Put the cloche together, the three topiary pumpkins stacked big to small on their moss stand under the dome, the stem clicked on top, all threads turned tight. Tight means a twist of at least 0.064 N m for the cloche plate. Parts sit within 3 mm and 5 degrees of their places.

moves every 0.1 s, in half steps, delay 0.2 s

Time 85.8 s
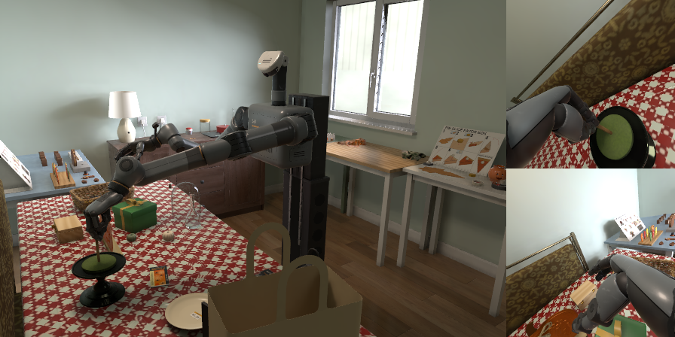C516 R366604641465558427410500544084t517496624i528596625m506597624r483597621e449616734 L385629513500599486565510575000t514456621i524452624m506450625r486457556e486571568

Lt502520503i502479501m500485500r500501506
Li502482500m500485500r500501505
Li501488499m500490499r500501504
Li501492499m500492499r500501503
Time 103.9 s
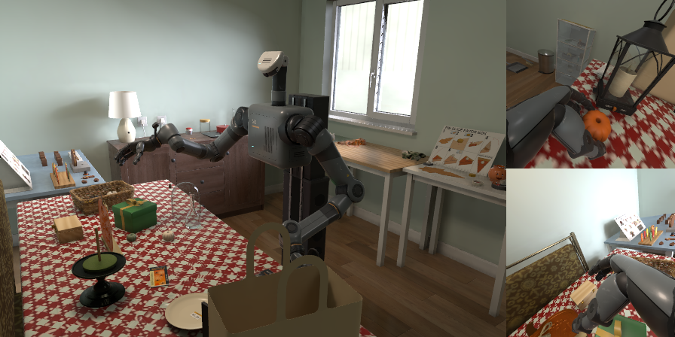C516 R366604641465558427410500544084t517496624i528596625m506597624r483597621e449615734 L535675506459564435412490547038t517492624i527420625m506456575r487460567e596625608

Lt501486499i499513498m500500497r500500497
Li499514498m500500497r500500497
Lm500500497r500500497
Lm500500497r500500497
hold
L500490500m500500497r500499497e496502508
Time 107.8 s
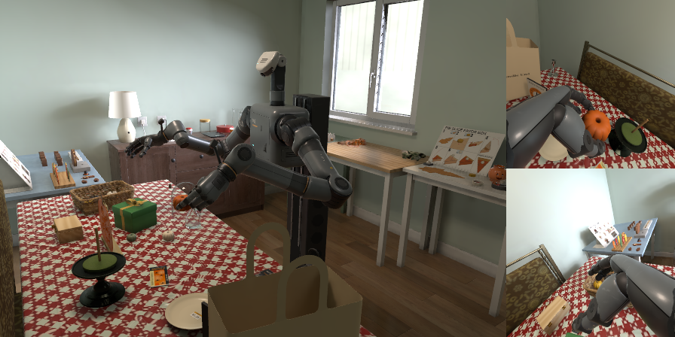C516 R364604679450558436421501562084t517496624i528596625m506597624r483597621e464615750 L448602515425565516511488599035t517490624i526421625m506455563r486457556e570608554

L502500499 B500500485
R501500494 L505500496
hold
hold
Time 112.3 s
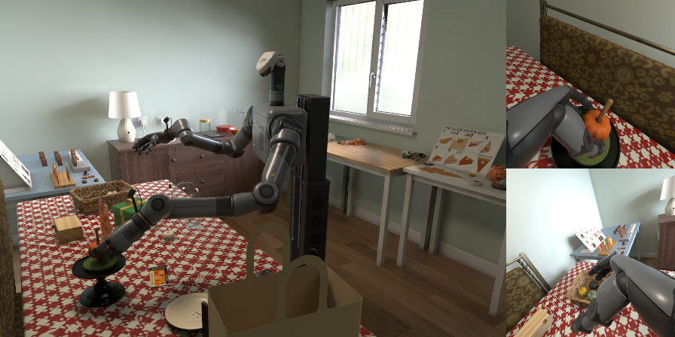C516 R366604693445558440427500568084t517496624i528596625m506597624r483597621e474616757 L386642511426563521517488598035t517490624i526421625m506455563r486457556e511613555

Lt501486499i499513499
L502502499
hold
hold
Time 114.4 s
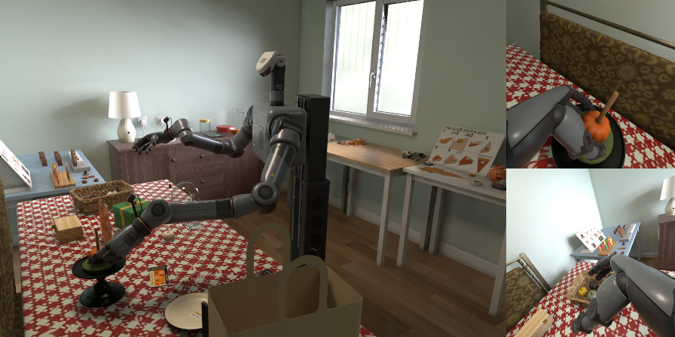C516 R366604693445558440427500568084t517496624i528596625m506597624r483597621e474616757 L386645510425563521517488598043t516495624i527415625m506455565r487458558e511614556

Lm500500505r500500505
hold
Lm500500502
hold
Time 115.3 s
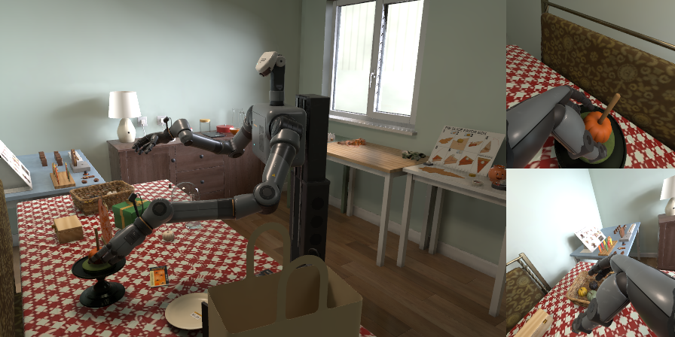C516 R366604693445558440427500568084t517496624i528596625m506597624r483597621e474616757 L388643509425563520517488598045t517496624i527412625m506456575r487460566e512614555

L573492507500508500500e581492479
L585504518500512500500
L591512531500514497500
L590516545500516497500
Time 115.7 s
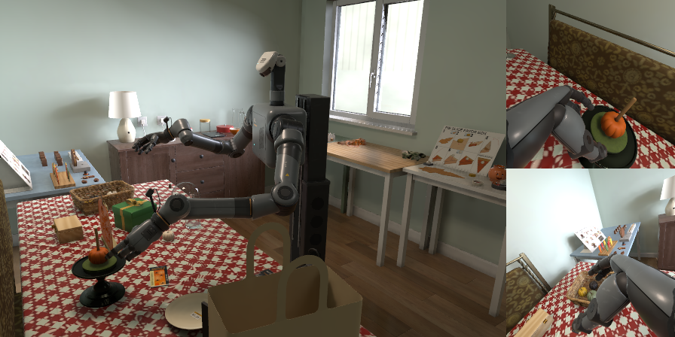C516 R366604693445558440427500568084t517496624i528596625m506597624r483597621e474616757 L402640510426564523520489597045t517496624i527412625m506456575r487460566e527613551

L577520561500516500500
L561522577500516500500e575496515
L542524588499516498500e557500518
L532526595499516498500
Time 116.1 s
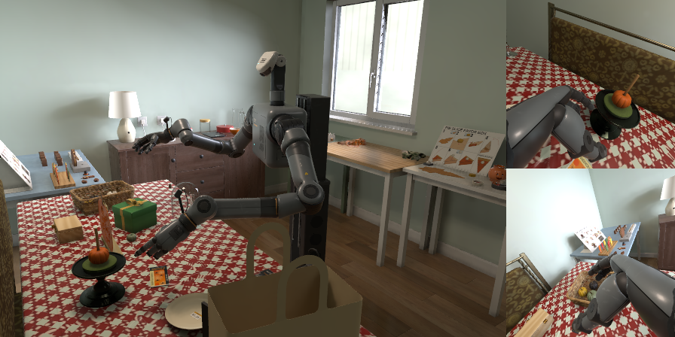C516 R366604693445558440427500568084t517496624i528596625m506597624r483597621e474616757 L421644521430565530531489595045t517496624i527412625m506456575r487460566e548612552

L528526596502516499500
L527526598502516499500
L527526598499514498500e530514530
L527526598499514498500
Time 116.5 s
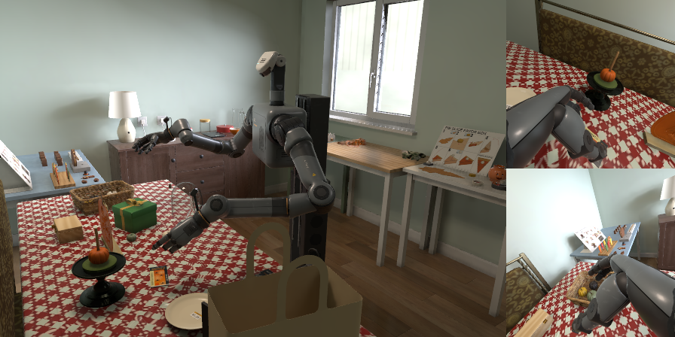C516 R366604693445558440427500568084t517496624i528596625m506597624r483597621e474616757 L427649540434566537540489591045t517496624i527412625m506456575r487460566e559614557

L524524597500516500500
L521524597500516500500
L511526600500516497500e507518528
L495524600500516497500e489522522
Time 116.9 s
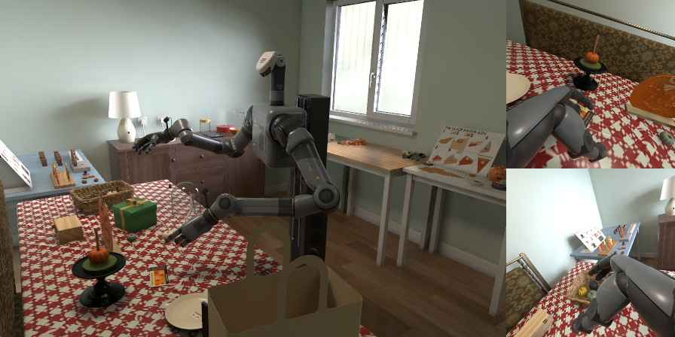C516 R366604693445558440427500568084t517496624i528596625m506597624r483597621e474616757 L434655564440567544551489585045t517496624i527412625m506456575r487460566e565618564

L476522596499516498500e468528518
L459520591499516498500e453532516
L450516581499514498500e441530510
L450512565499512498500e441526507
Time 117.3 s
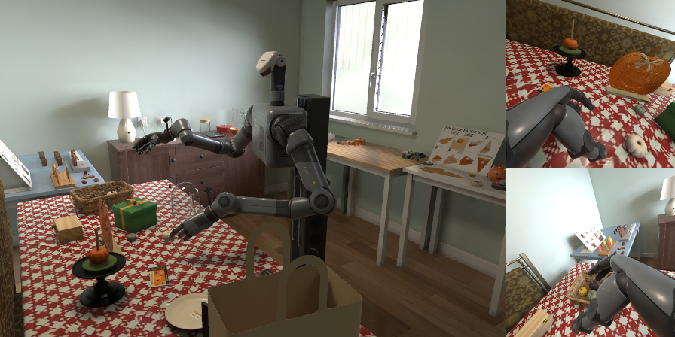C516 R366604693445558440427500568084t517496624i528596625m506597624r483597621e474616757 L432661586447568550560489579045t517496624i527412625m506456575r487460566e563623571

L459508547502510499500
L472504531502508499500
L487500516
L497500505
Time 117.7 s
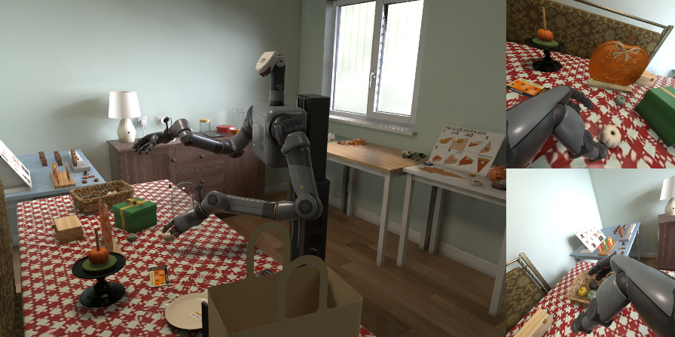C516 R366604693445558440427500568084t517496624i528596625m506597624r483597621e474616757 L422663599452569554567489574045t517496624i527412625m506456575r487460566e551629573

hold
hold
L492514509t500498500i500502500
L484530518498500501500
L480536522t501494500i500506500m500500498r500500499
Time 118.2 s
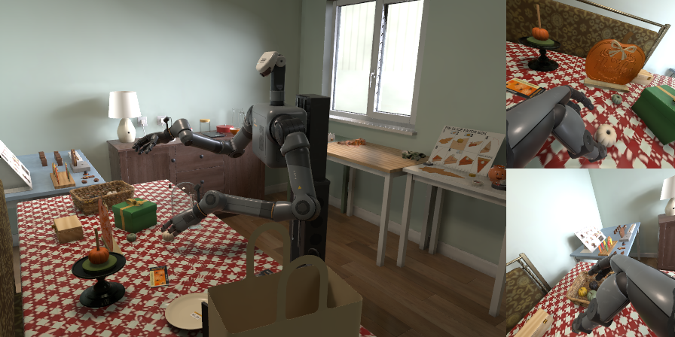C516 R366604693445558440427500568084t517496624i528596625m506597624r483597621e474616757 L421663600453569555567488573045t517496624i527412625m506456575r487460566e549630573

L480536522t500498500i500502500m500499500r500500501
L483532520t500496500i500504500m500500499r500500499
L487528516t500501500i500499500m500500501r500500501
L489522515
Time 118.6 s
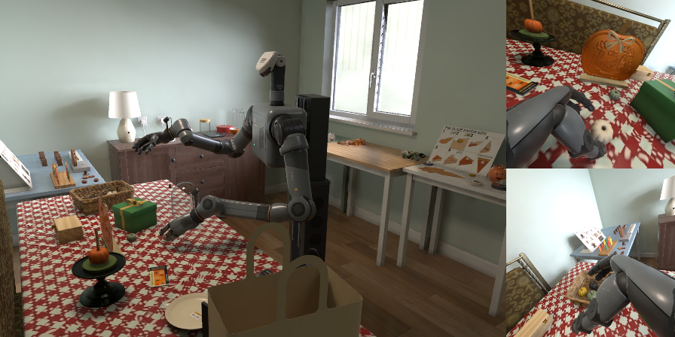C516 R366604693445558440427500568084t517496624i528596625m506597624r483597621e474616757 L417670605452569554568489573039t517492624i527416625m506456574r487460566e545633579

L490518513t500501500
L494510508
hold
hold
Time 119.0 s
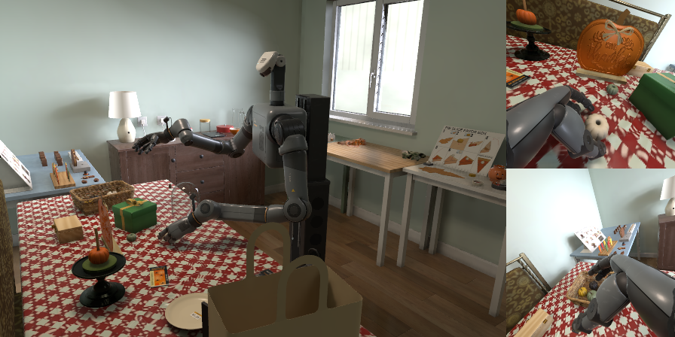C516 R366604693445558440427500568084t517496624i528596625m506597624r483597621e474616757 L414676608452569554567489573040t517493624i527416625m506456575r487460567e542635583

hold
Lt500496500i500504500
hold
Li500504500
Lt500497500i500505500
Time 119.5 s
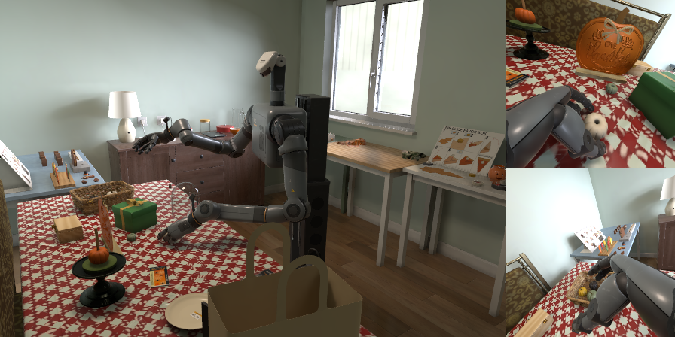C516 R366604693445558440427500568084t517496624i528596625m506597624r483597621e474616757 L414676608452569554567489573038t517491624i527417625m506456575r487460567e542635584

Li500505500
Lt500498500i500505500
Lt500497500i500506500
Lt500496500i500506500
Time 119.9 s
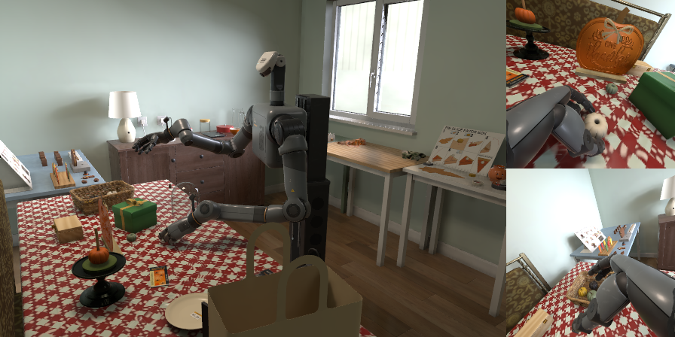C516 R366604693445558440427500568084t517496624i528596625m506597624r483597621e474616757 L414676608452569554567489573031t517487624i526423625m506456575r487460567e542635584

Lt500501500i500501500
Lt500496500i500505499m500500499r500500499
Lt500490499i499509498m500500497r500500497
Lt501485498i499513497
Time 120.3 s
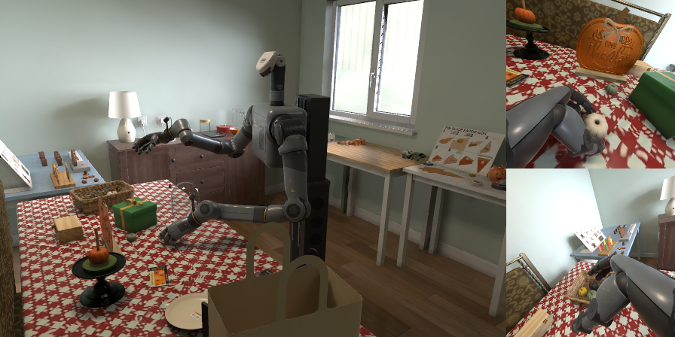C516 R366604693445558440427500568084t517496624i528596625m506597624r483597621e474616757 L414676608452569554567489573030t517487624i526426625m506456575r487460567e542635584

Lm500500497r500500497
Lt502485498i499514497m500500497r500500497
Lm500500497r500500497
Lm500500497r500500497
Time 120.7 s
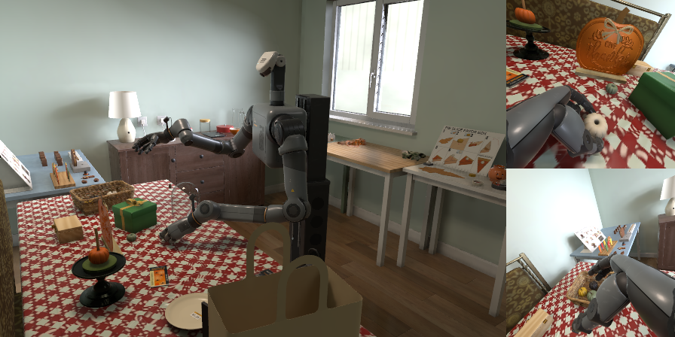C516 R366604693445558440427500568084t517496624i528596625m506597624r483597621e474616757 L414676608452569554567489573027t516485623i526427625m506456571r487460563e542635583

Lm500500497r500500497
L500488500
L500468497m500500497r500499497e500494482
L499448490e498490473
L495436481500496500500e497490474
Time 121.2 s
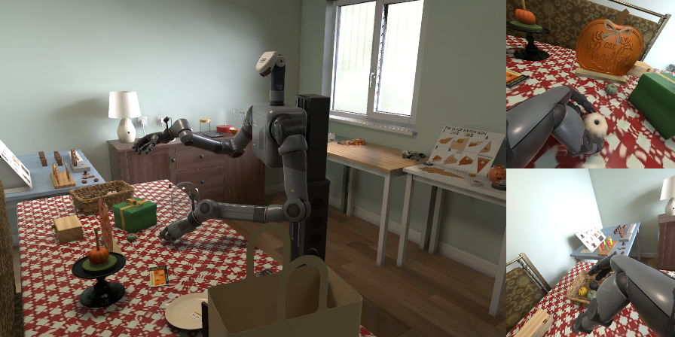C516 R366604693445558440427500568084t517496624i528596625m506597624r483597621e474616757 L414674608452569554567489573027t516485623i526427625m506456567r487459559e542635583

L490428466500492500500t503486498m500499498r500499499e491490474
L485422450500490500500e487488469
L483418439500488500500e482486468
L483416436500488500500e479486468
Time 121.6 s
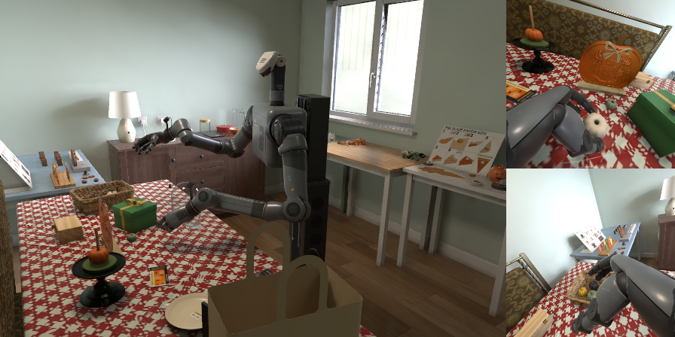C516 R366604693445558440427500568084t517496624i528596625m506597624r483597621e474616757 L412660602450569552564489576027t516485623i526427625m506456564r487458557e541633578

L482414437500488500500e473484468
L482416437500488500500e470484470
L482416437500486500500e466482471
L482418437500486500500
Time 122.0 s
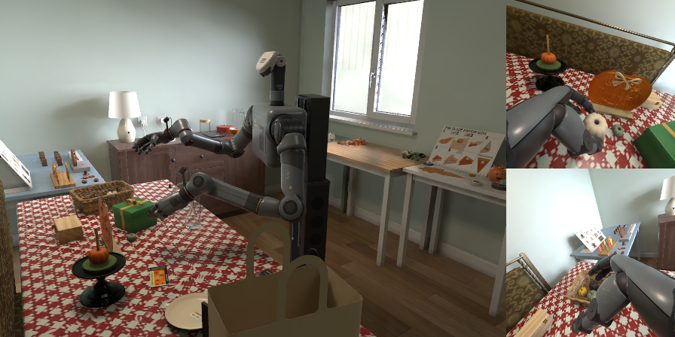C516 R366604693445558440427500568084t517496624i528596625m506597624r483597621e474616757 L408641588445569547557489582027t516485623i526427625m506455564r487458557e536630571

L479420431500486500500
L477430425499486498500
L476444418499486498500
L474458410500486500500
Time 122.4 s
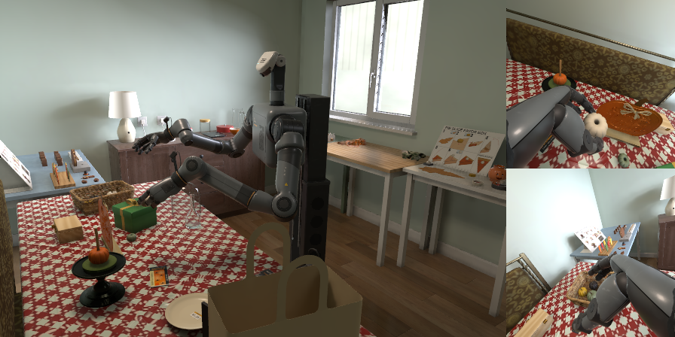C516 R366604693445558440427500568084t517496624i528596625m506597624r483597621e474616757 L404623573440568541548489587027t516485623i526427625m506455564r487458557e528626565

L472472404500486500500e473474473
L472486401500486500500e475474476
L471492399500486500500e475476482
L470496398498486501500e472476485
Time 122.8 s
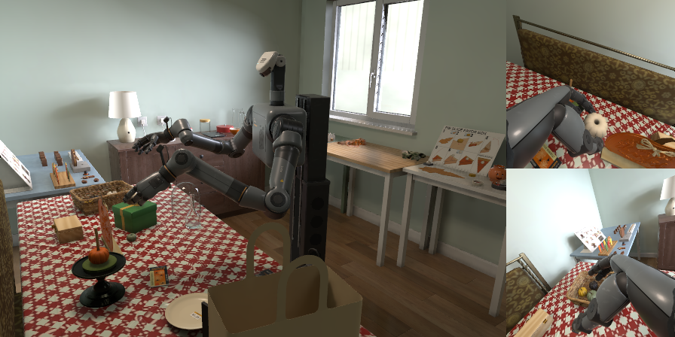C516 R366604693445558440427500568084t517496624i528596625m506597624r483597621e474616757 L398615553436569535538489592027t516485623i526427625m506455564r487458557e521621559

L471498399498486501500e470476486
L471498399500486500500e466474487
L472498404500488500500e464474488
L472500414498488501500e464474491
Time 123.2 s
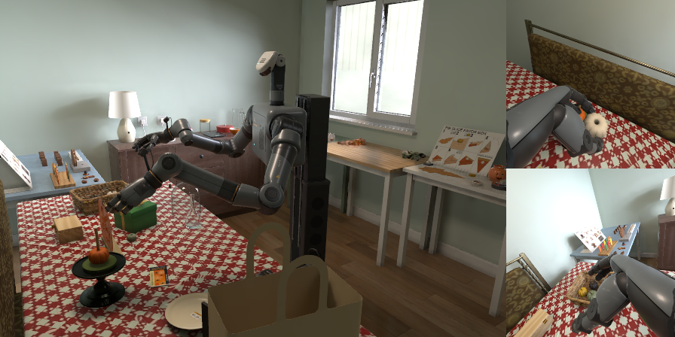C516 R366604693445558440427500568084t517496624i528596625m506597624r483597621e474615757 L391614530433569529529488595027t516485623i526427625m506455564r487458557e515615555

L478500430498490501500
L486498452498492501500
L491500471
L497500490
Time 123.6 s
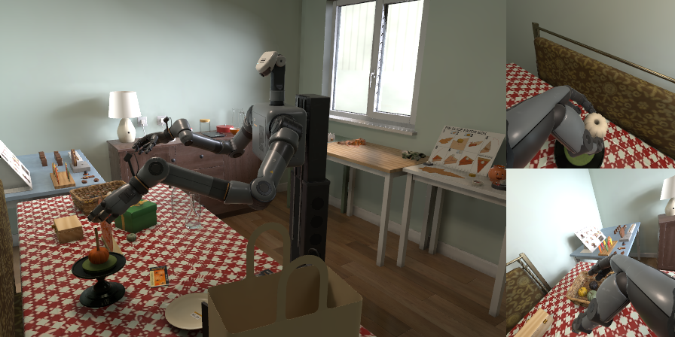C516 R366604693445558440427500568084t517496624i528596625m506597624r483597621e474616757 L386614513431568524522488597027t516485623i526427625m506455564r487458557e507609553

Lt504486499r500499499
L500498500500498500500
L500500500
hold
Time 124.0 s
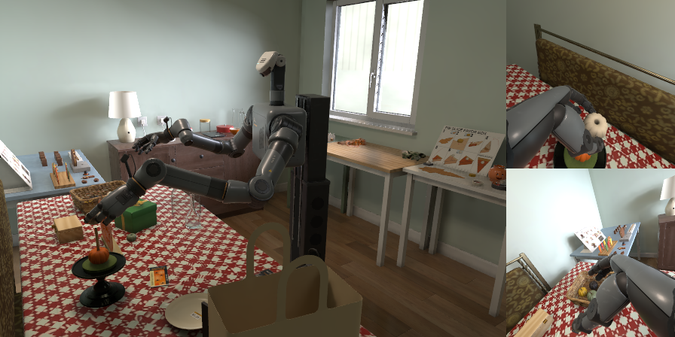C516 R366604693445558440427500568084t517496624i528596625m506597624r483597621e474616757 L385613510430568522520489597027t517485624i526427625m506455564r486457556e505608553

hold
L504512502498500501500
L507522502
L504522502
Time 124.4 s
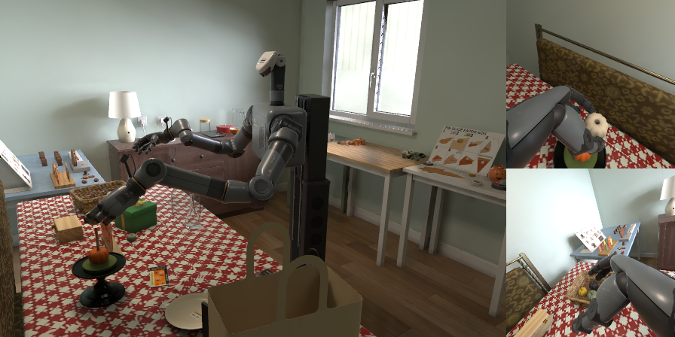C516 R366604693445558440427500568084t517496624i528596625m506597624r483597621e474616757 L385614510430568522520489597028t518485624i526427625m506455564r486457556e505608553

L500516500
L500514500
L500514500t501486498
L500520500
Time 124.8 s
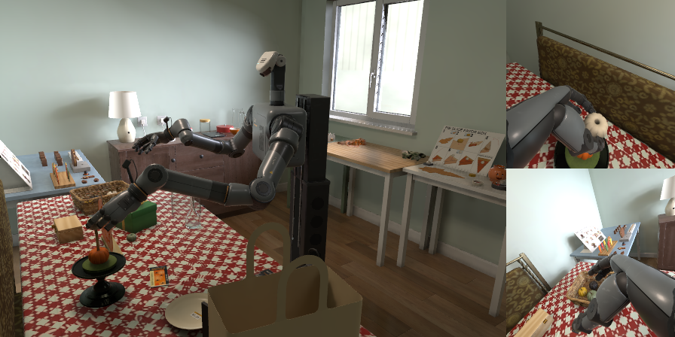C516 R366604693445558440427500568084t517496624i528596625m506597624r483597621e474616757 L386618510430568522520489597028t518485624i526427625m506455564r486457556e506610554

L501528502
L501542502
L500552500
L500550500
